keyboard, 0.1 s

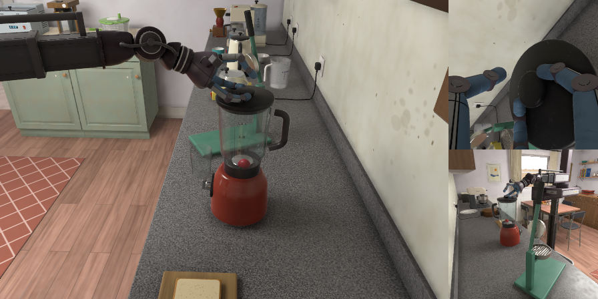R 54 302 808, 89 44 14, -44 90 -7, 49, tips 0 -33 146, 30 11 146, -30 11 146. Camera 692, 0 51 86, 100 -1 0

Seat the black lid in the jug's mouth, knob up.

> x14 index 0 1 0 middle 0 1 0
